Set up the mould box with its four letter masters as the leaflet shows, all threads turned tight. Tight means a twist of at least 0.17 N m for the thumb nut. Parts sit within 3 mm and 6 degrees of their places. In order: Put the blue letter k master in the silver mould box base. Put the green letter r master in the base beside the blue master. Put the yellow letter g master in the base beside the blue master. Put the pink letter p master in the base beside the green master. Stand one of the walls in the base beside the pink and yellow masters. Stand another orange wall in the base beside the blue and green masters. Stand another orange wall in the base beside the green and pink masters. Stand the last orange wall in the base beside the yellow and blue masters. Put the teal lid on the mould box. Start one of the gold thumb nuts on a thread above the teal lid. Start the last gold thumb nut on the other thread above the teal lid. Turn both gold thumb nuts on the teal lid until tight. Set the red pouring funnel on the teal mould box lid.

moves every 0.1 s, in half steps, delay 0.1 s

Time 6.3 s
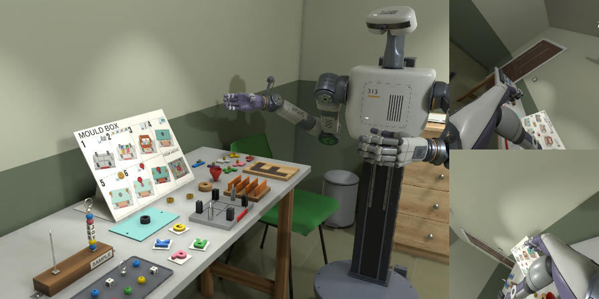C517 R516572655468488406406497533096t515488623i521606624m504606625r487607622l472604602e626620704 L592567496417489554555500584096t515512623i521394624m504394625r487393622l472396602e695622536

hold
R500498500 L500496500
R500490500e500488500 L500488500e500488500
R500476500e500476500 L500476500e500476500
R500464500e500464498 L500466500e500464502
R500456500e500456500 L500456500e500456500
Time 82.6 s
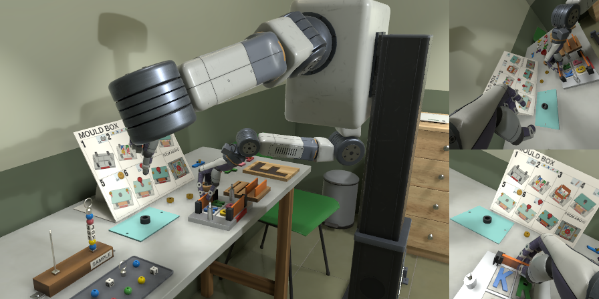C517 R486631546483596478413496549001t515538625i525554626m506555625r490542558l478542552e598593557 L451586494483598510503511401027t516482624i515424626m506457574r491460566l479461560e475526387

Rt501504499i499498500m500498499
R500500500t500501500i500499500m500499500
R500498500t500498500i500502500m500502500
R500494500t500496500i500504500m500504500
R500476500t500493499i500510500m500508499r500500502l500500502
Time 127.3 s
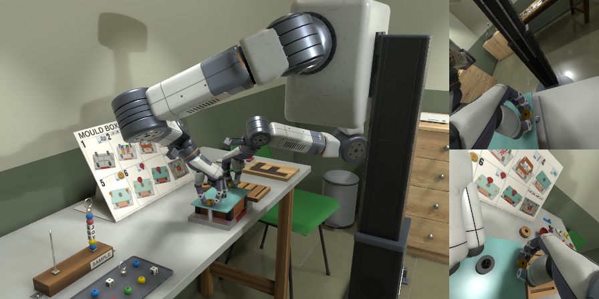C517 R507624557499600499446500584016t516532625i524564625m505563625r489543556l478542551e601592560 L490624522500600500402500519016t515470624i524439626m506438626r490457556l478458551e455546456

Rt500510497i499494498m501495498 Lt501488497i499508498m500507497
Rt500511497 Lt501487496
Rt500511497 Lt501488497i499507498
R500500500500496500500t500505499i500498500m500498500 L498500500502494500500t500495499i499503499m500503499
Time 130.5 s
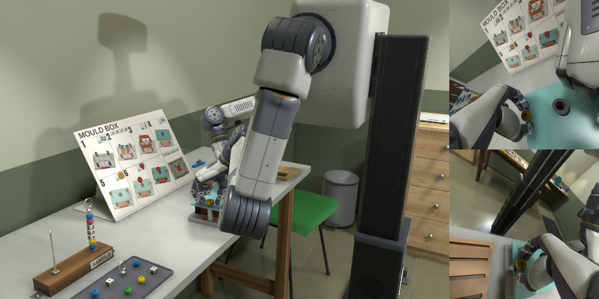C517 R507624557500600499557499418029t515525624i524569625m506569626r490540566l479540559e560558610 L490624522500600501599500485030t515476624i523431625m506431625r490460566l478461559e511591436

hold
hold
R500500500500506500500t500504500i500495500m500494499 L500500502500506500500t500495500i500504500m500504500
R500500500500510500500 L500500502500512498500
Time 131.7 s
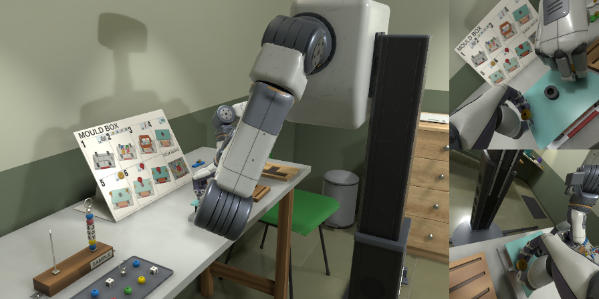C517 R507624557500600501505501400018t515529624i524561625m507563625r490540565l478540558e572559613 L490625522500600499576500435018t516470624i524437625m506437625r490460565l479461558e499585426

R500498500500620502500t501512497m499492497r500500497e604508502 L498500498502620498500t500488496i499505498m500506497r500500497
R500500500498610502500r500500497l501501498e592524485 L496498500502612498500t500488496i499506498m500507497r500500497l500500498
R500500502498602502500l500500498 L498498500502602498500t499488496r500500497l500500498
R500500502500598502500r500500497l500500498 L498498502500598498500r500500497l500500498
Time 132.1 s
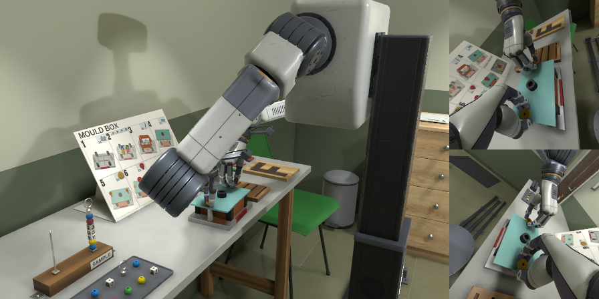C517 R507624557501600500432500426016t515530624i524560625m506563625r490540561l479540555e591560614 L490625522500600499506499400017t516468624i523437625m506436625r490460562l479460556e477567417

R500500502502596500500l500500498 L498498502500594498500l500499498
R500500500502594500500r500501497l500501498 L498498502500594498500r500499497l500499498e431430560
R502500502500594500500t501509498i498495498l500501498e546576403 L498498502500594498500
R502500502500596500500t501511497i498494498m500491497r500501498l500501498 L498498502500596500500r500499498l500499498
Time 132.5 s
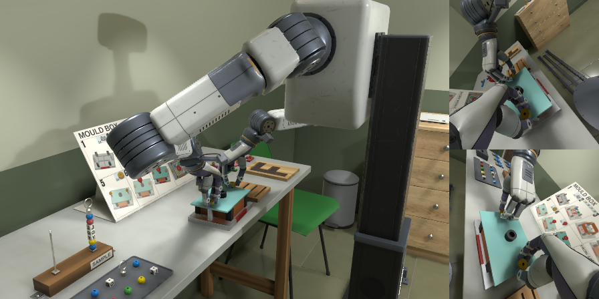C517 R507624557500600500402500481016t515530624i524560625m506563625r490541558l478541553e603570604 L490625522500600500446500416016t516468624i523437625m506436625r490459558l478459553e462553425

R502500502502606500500r500501498 L500498502500606500500
R502500500502620498500i499493497m500491496l500501499e495584338 L500500502500620498500
R502500500502628498500r500501499 L500498502500630498500r500499499l500500499
R502500500502626498500e448554343 L502498504500626498500
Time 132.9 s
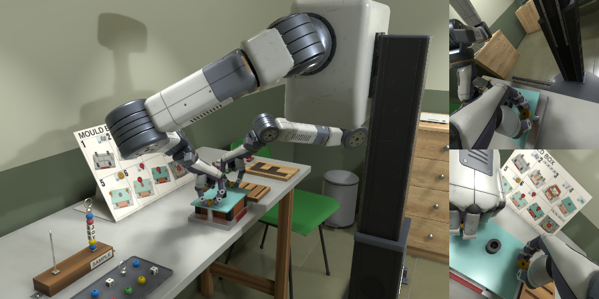C517 R507624557499600499415500552016t515531624i524561625m507563626r490542556l478542551e607586578 L490625522500600500403500474016t516468624i523437625m506436625r490459557l478458551e457549441

R504500498502588498500 L502498502498586500500
Re472510463 L502498502498540500500t498489496r499499499
hold
R504500498500500498500
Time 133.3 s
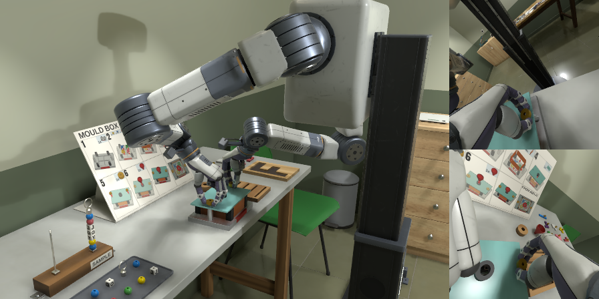C517 R507624557499600500451500587016t516530624i524561625m507563625r490542556l478542551e600593557 L489625522501600500403501523017t515468624i523437625m506436625r490458556l478458551e457549457

Rt498511497r499501500
L502498500
hold
L504496500
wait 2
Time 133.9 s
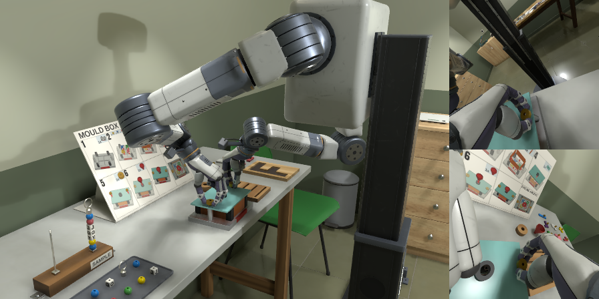C517 R507624557500600500451500587016t515530624i524561625m507562625r489543556l478542551e599593557 L490625522500600500403500523017t515469624i523438625m506436625r489457556l478458551e457549457

R502500500500500500500i499495499
hold
hold
hold
R502500498500492498500t498511497m499493497 L504496500500496500500t500489497i500504499
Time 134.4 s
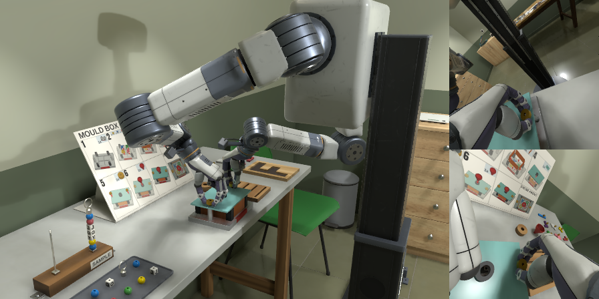C517 R507624557499600500452499588016t515530624i524560625m507562625r489543556l478542551e599593557 L490625522500600500403500523017t515469624i523438625m506436625r489457556l478458551e457549457

R502500498500480498500t499505499i500498500m500497499 L504496500500484500500t500495499i500502500m500503499
R502500500500444498500t500499500i500501500m500501500 L502498500500448500500t500501500i500499500m500499500
R502500500500408498500t500497500i500503500m500503500 L502498500500410502500t500502500i500497500m500497500
R502500500500386500500t500496500i500505500m500505500e537442653 L502498498500388502500t500503500i500496500m500496500e504502396
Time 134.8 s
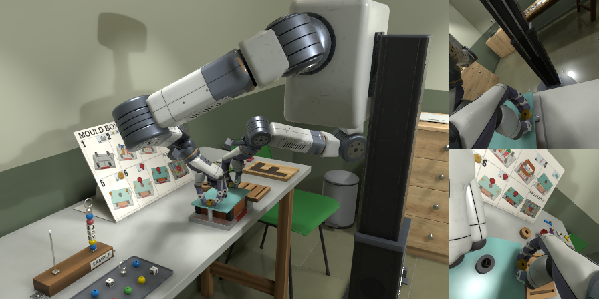C517 R507624557500600500433500574019t516528624i524562626m507563625r489543556l478542551e602592562 L490624522500600500400500501019t514471624i523437625m506435625r489457556l478458551e457549453

R500500498498380500500t499497500 L500500500500384500500
R500500498498382500500t500498500 L498502500502386500500
R500500498498388498500i500503500r500499502l501498503 L500500500502392500500e535526407
R500500498498392500500m500501500r500498506l500499503 L502498498502394500500i500499500r500500503l501501503e565562409
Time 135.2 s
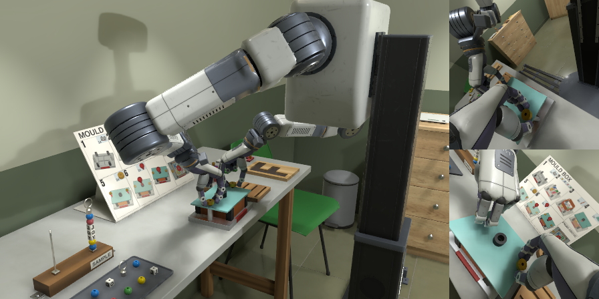C517 R507624557500600501400500506027t515525624i524566626m507568625r489543556l478542551e606580590 L490624523500600499427499431025t514473624i523434625m506432625r489457556l478458551e458550434

R500500500498394500500i499502500r500499504l501498505 L502500496500396500500t501501500i500498500m500499500r500501504e586582419
R502500502498396500500l500499503 L500502498500398500500t501502500r500502507l501502506
R500498504498396500500r500500502l500500502 L498502500500398502500l500501504
R498500504498396500500l500500502 L498502502500396502500r500500503l500500503
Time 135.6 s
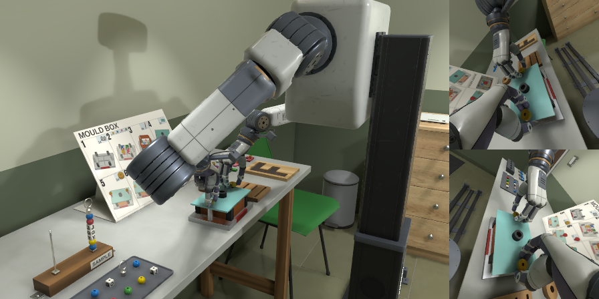C517 R508625557500600501420501440028t515525624i524568626m507569625r490541561l478540556e598563611 L491624522501600499489500401028t515474624i523432625m506431625r490459561l478460555e472562419

R498500502498394500500e422480517 L498502500500392502500r500500502l500500502
R500498498498388500500r500500502 L500502500500388502500r500500502
R500498498498384500500l501500502 L500500500500386504500
R498498500498382498500r500500502 L500500500498384504500r500500502l501500501
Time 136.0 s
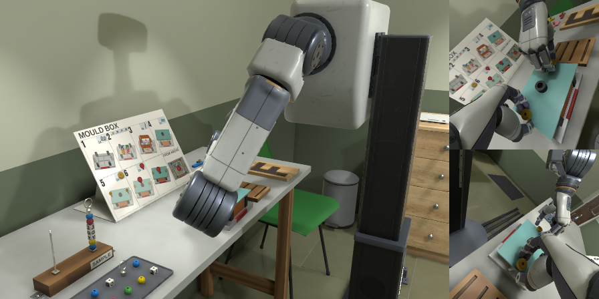C517 R508625557500600501480501402028t515525624i523568626m507569625r490541563l478540557e583558616 L490624522502600501558500418028t515475624i523432625m506431625r490459564l478460558e491578418

R496498500500382498500r500500502 L500502500498382502500e618566590
R498498500500390498500l500499501 L500502500498390502500
R498498500500430498500r500499501 L502500500498430502500l500501501
R500498500498470498500 L502500498496470502500
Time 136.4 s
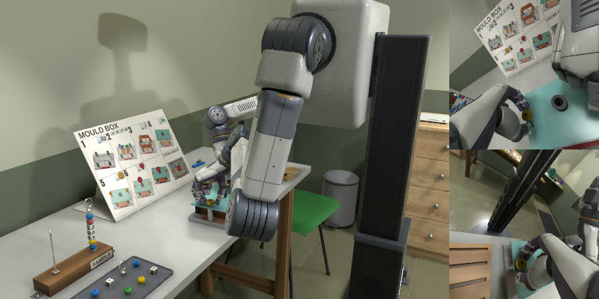C517 R507625557500600500552501415028t515525624i523568626m507569625r490541565l478539559e563558611 L490624523501600501598500479028t515475624i523432625m506431625r490459566l479460559e514591432

hold
R500500500500498500500
L502502500500500500500
hold
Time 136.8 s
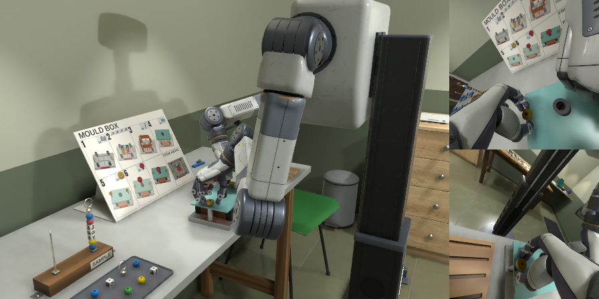C517 R507624557500600500557500418028t515525624i523568626m507569625r490540566l478539560e560558610 L490624522500600500599500485028t515475624i523432625m506431625r490459566l478461560e517593436

Rt500501500i500498500m500499500 Lm500501500
R502500500500504500500t500505500i500494500m500495500 L500500500500504500500t500496500i500504500m500504500
R502500500500510500500 L500500502500510500500
R504500500500514500500t500505500i500494500m500495500 L500500502500514500500i500504500m500504500
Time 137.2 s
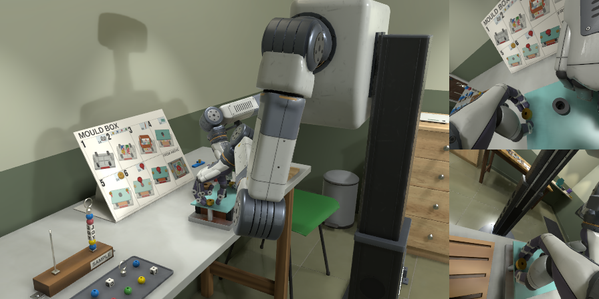C517 R507624557500600500556500417023t515527624i523565626m507566625r490540566l478539560e560558610 L490624522500600500599500484025t515473624i523434625m506434625r490459566l478461560e517593436

R502500500500514500500t500504500i500494500m500495500 L500500502500514500500t500497500i500504500m500505500
R500500500500514500500t500501499i500498499m500499499 L500500500500514500500t500497500i500505500
R500500500500516500500t501507498i500497498m500497498r500500499l501501499 L500500500500514500500t500501500i500501500m501500500
R500500500500542500500t501512496i499495497m499495497r500500497l501501497 L500500500500542500500t500495499i500502499m500502499r500500499l501499499e456482463
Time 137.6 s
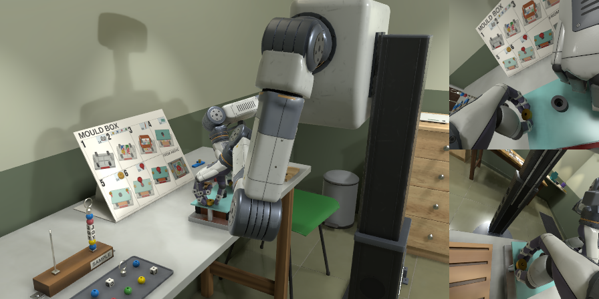C517 R508624557500600500548500412019t515528624i524561626m507564626r490540566l478539560e563558611 L490624523500600500597500474019t515471624i524437626m506437626r490459566l478461560e515592434

R500500500500584500500t502515496i499493498m499493497 L500502500500584500500t500490497i499504498m500504498r500500497l501499497
R500500500500616500500r500500497l501500497 L500500498500616500500t501486496i499506498m500507497
R502498500500628502500t502513497r500500497l501500498e610492525 L500500498500628498500r500500497l501500497e370416424
R502498500500624502500l501500498e606498510 L500500498500624498500i499506499r500500497l501500498
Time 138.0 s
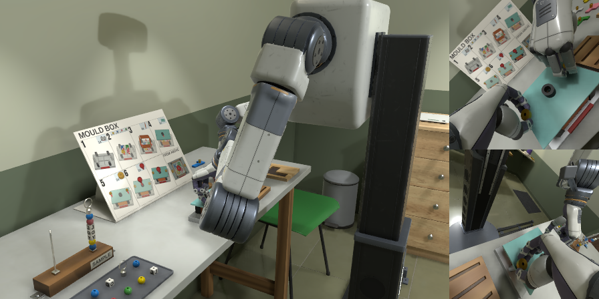C517 R508625557501600501491501400016t515531624i524561625m506563625r490540562l479540556e575559614 L490624523500600499567500426017t516470624i524438625m506437625r490459563l479460557e502585423

R502500500500614502500r500500497l500500498e598516491 L498500500502614498500t500488497m500507498l501500498
R502500500500604502500 L500500500502606498500i499507498r500500497l500500498
R502500500500602502500r500501497l500500498 L498500500502604498500i499506498l500500498
R500500500500602500500e567556441 L498500500500602498500
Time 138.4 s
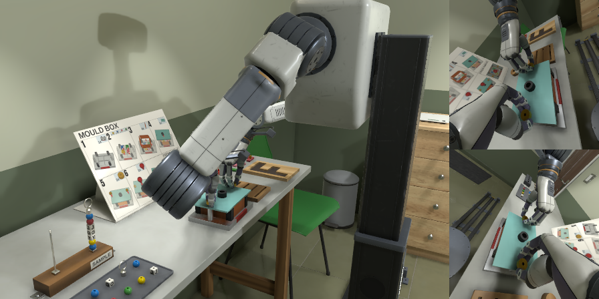C517 R508624557500600500425500434016t514531624i524561625m506564625r490540559l479540554e594561614 L491624522499600500496500400017t516470624i523439625m507437625r490460560l479460554e478568417

R500500498500602500500m500492497r500501498l500501498 L498500500500600498500t500487496r500499497l500499498
R500500500502602500500 L498500500500600498500
R500500500502602500500 L498500502500602498500
R500500500502612500500t503512496r500501499l500501499 L498500502500612500500r500499498l500499499
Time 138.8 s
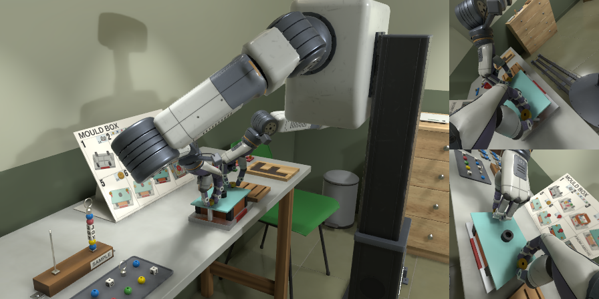C517 R508625557500600499400500495016t514531624i524561625m506564625r490541557l478541552e605573600 L490624522500600500435500424017t516470624i523438625m507437625r490459557l478459552e464555426

R500500500502622500500 L500500502500624500500
R502500500502630498500e473580320 L500500504500632498500
R502500500502626498500i498493498r500502499e448558341 L500500504498626498500e490486624
R502500498502588498500e451530404 L500498504498586498500
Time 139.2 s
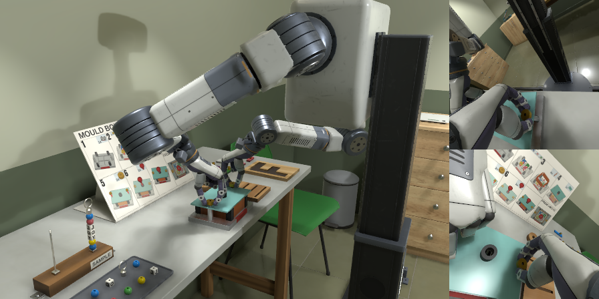C517 R507625557499600499436500577016t515531624i524561625m506563625r490542556l478541551e603592563 L490625522500600500400500506017t516470624i523438625m507437625r490458556l478459551e459553451

L502498504498540500500
hold
L502498502500502502500
R502498498500500498500
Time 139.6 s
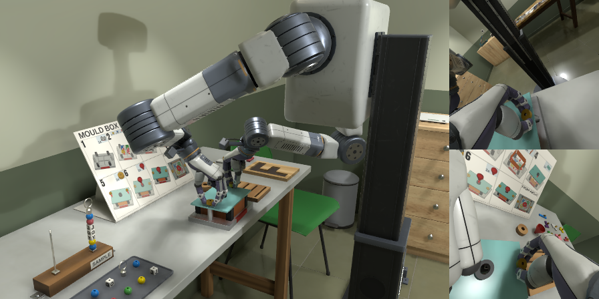C517 R508625557499600500450500587016t516531624i524562626m506563625r490543556l478541551e600593558 L490624522500600500403501523017t516470624i524438625m507437625r490458556l478459551e459552456

hold
Lt499489497i499505499m499506497r500499500
R502500500500498500500t501507499i499495499m500496499 L502500502500498500500t499494498i500503499m499503498
R502500500500492500500t500501500i500499500m500499500 L502500502500492500500t500499500i500501500m500501500r500501500
R502500500500470500500t500498500i500502500m500502500 L502500502500470500500t500502500i500498500m501498500r500501500
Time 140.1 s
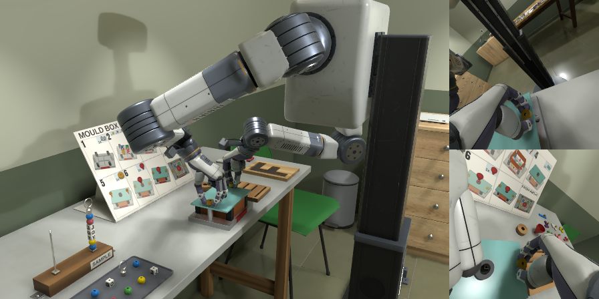C517 R507625557500600500450500587017t516531624i524562626m506563625r490543556l478541551e599593558 L490624522500600500403500523017t516470624i524438625m506437625r490457556l478459551e459552456

R500500500500430498500t500496500i500504500m500504500 L502500500500432500500t500504500i500496500m501496500
R500500500500398498500t500496500i500504500m500504500e539456631 L500500500500400500500i500496500m500496500
R502498500500386500500i500503500 L500500498500386500500
R502498500498382502500i500504500r500499502l500500501 L500500498500382500500i500498500m500497500r500500503l500501501
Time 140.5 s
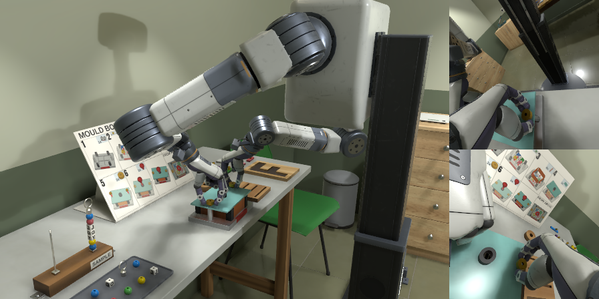C517 R508625557501600500421500561024t516527624i524565626m506567625r490543556l478541551e604589572 L490624523500600499401500484025t516474624i524434625m507434625r490458556l478459551e459553446

R500500500498382500500t499499500r500498504l500499504 L502500498500382500500t499501500i500498500m500498500r500501504l501502505e530514399
R500498502498384500500r500497505l500499503 L502498500502386500500r500501507l500501504e559546404
R500498502498388500500r500498506l501498505 L502500500502390500500l500501503e586574415
R500498504498392502500i500500499r500500504l501500503 L500502498502390500500r500500504l500500502
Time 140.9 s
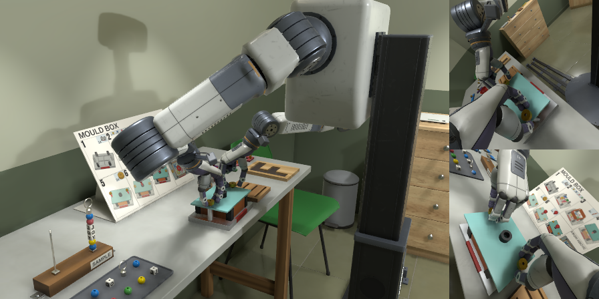C517 R508625557501600501401501486028t515526624i524569626m506568626r490541559l478541554e604573600 L490624523500600499441500419028t515475624i524432625m507431625r490459561l478460555e465557426

R498500502498396502500r500500504l500501503 L500500498500394502500
R498500504498398500500l500500502 L500500500500396502500r500500502l501500502e603574478
R498500502498396500500r500500502 L500500502500394502500
R498498502498390500500l501499502 L500502500500390502500l500500502
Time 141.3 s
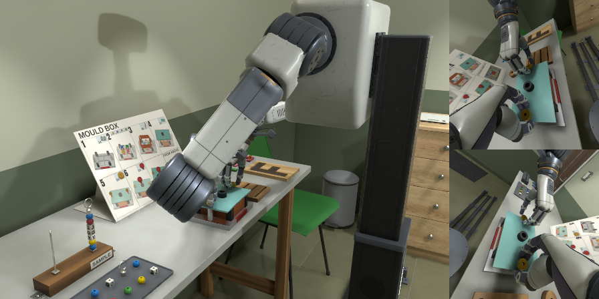C517 R508625557500600501434501425028t515525624i524569625m506568626r490540565l478540558e592559615 L491624522501600500509500400029t515475624i524431625m507431625r490459565l478460557e483572416

R498498498498386500500r500500501 L500500500500386502500
R496498498498382498500 L500500500498382502500e629574569
R496498498498382498500 L500500500498382502500
R496498500500384498500 L500500500498384502500e603548601
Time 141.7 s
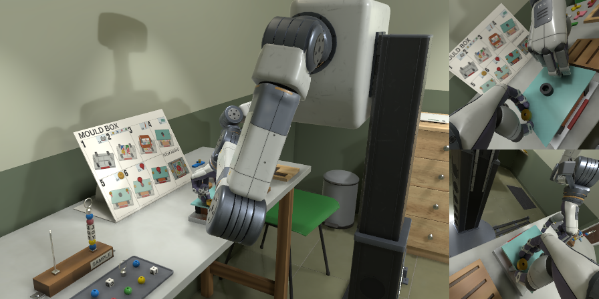C517 R508625557500600500503500400028t515525624i524569625m506568626r490540566l479539559e575557615 L490624523501600501575500434029t515475624i524431625m507431625r490460566l478461559e508587423

R498498500500416500500 L502500500498416502500
L502500500498458502500e523510543
R500500502500490498500
hold
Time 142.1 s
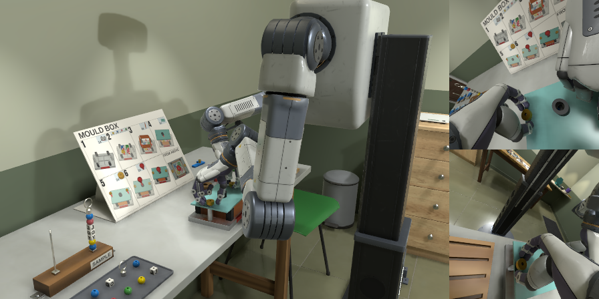C517 R507624558499600500556500417028t515525624i524569625m506568626r490540566l479539560e560557611 L490624523500600501599500485029t515475624i524431625m507431625r490460566l478461559e522594437

hold
hold
R500500500
L498502502
hold
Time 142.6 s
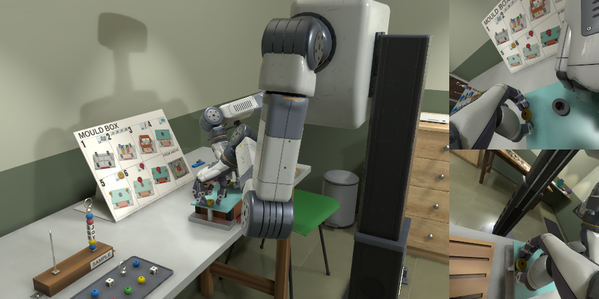C517 R507624558500600500557499418028t515525624i524569625m506568626r490540566l479539560e560557611 L490624523500600500599500485029t515475624i524431625m507431625r490460566l478461559e522593437

hold
hold
R502500500500506500500t500505500i500496500m500494500 L500500500500506500500t500496501i500505500m500505500
R502500500502512500500 L500500498500510500500
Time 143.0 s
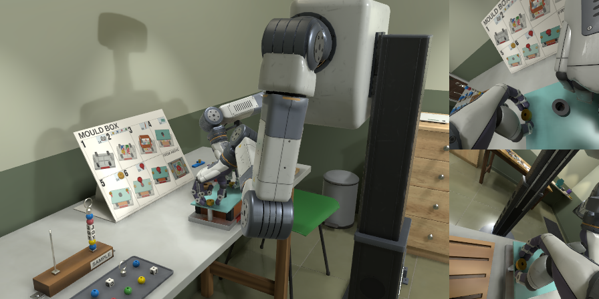C517 R507624557500600500557500418028t515526624i524569625m506568626r490540566l479539560e560557611 L490625523500600500599500485029t515475624i524432625m507431625r490460566l478460559e522593437

R502500500502514500500i499496500m500494500 L500500498500514500500t500496500i500506500m500505500
R500500498500514500500t500499500i499496500m500499499 L500500498500514500500t500494500i500506500m500506500
R500500500500514500500i500496500 L500500500500516500500t500499500i500506500
R500500500500522500500i500496501 L500500500500522500500t500497499i499502499m499501499
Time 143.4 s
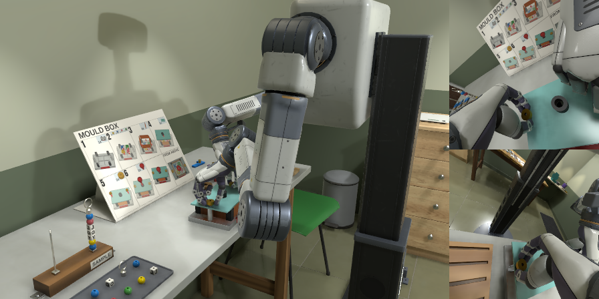C517 R508624557500600500549500413021t515528625i523564625m506563625r490540566l479539560e562557612 L490625523500600500597500476019t516471625i524438626m507437626r490460566l478460559e520593435

R500502500500558502500i500496500 L500500500500558500500t500491497i499504498m499503498r500500499l501500499
R500502500500598502500t500502500i500499500 L500500500500598500500t501485495i498506497m499505497r500500497l501500497e401456420
R502500502500622500500t501507499i499498499m500498500r500500499l500500499 L500500498500622500500t500485495i499507497
R500500502500624500500t501512497i499496498m500495498r500500497l500500497 L500500500500624498500t500485496i499508498m500506498r500500497
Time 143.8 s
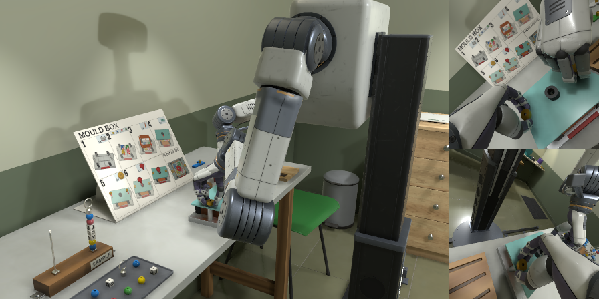C517 R508625557500600501505501400020t515528624i524562626m506564625r490540566l479539560e571558614 L490625523500600499576500435017t516470624i524438625m506438625r490460564l479460557e510589426

R500500500500618502500t501514496i499493497m500493497e603510500 L498498500500618498500t500486496r500500497l500500498
R500500500500610502500r500500497e594524485 L498498500502612498500l500499498
R500498500500606502500t500508498i499495499m500494498r500500497l501501498 L498500500502608498500r500500497l501499498
R500498500500604502500m499493498l501501498 L498500500500604498500r500500497l500499498
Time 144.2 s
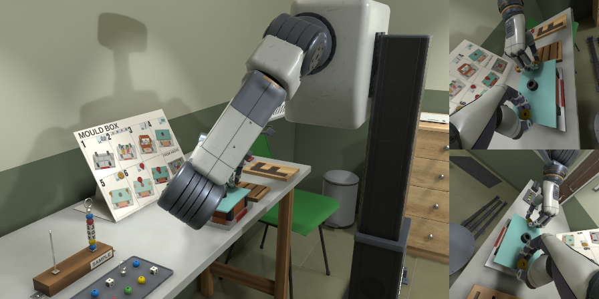C517 R508625557501600500427501431016t515531624i524561625m507564625r490540562l479540556e594561613 L490625522499600500499500400017t515470624i524438626m506438625r491460560l479460554e480570417

R500500500500606502500t501508498r500500497l501501498e568562431 L498500500500604498500
R500500500500606502500t501510497i499494498m499492497r500500497l500500498 L498500500500604498500i498509497r499499498l500500498
R500500502500608500500t502512497i499494498m500492497l500500498 L498500500500606498500
R500500502502612500500i499493498m500491497r499501497l500500498 L498500500500612498500
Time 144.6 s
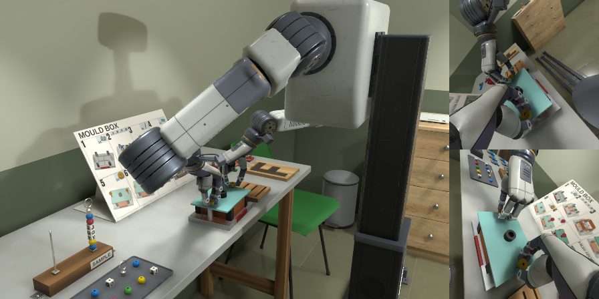C517 R508625557500600499401500486016t515531624i524561625m506564625r491540559l479540554e604571602 L490625522500600500442500419017t515470624i524437626m506438625r490459558l479459552e468560424

R500500502502622498500l500501498 L498500502500622500500r500499499l500499499
R500500500502628498500t500512497e482584327 L500500502500628500500
R502500500502630498500r500501499l500501499 L500498502498630500500
R502500500502604498500 L500498502498604500500r500499499e488484603
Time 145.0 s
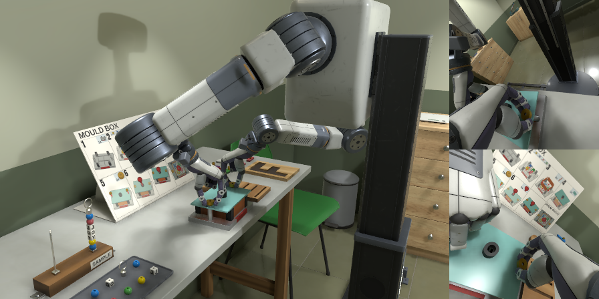C517 R507625557499600499422500563016t516531624i524561626m506563626r490541557l478541552e606588573 L490625522500600501401500486017t515470624i524437626m506438625r490458557l478458551e461557442

R504500500502560498500 L500498502498560500500
Rt500512496r500502499
hold
R502500498500498498500
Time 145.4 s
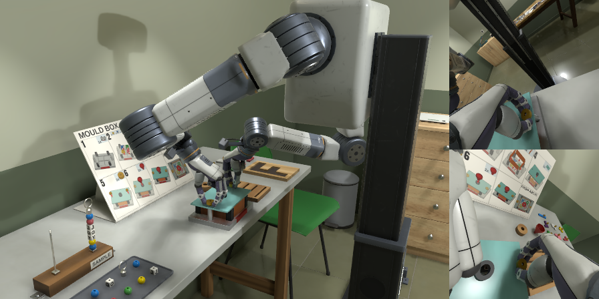C517 R507625557499600500451500587016t516531624i524561626m506563626r490543556l478542551e600593555 L490625523501600500403501523017t515470624i524437626m506438625r490458556l478458551e460555455

R502500500500500500500
hold
hold
hold
R502500500500492498500t499510497i499495498m500493497 L500498500500494500500t500489497i499508498m500505498
